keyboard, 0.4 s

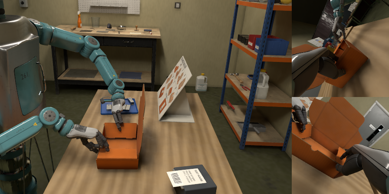R -169 587 873, 32 94 9, 95 -32 -5, 6, tips 17 45 121, 14 89 126, 6 43 75. L -96 607 1094, 27 89 -36, 0 38 93, 1, tips 14 -39 124, 18 -66 124, 6 -45 66. Base. Camera 657, 1 38 93, 100 -4 0

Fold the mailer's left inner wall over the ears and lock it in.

R> x6 L> w3 x1 middle 0 0 -3
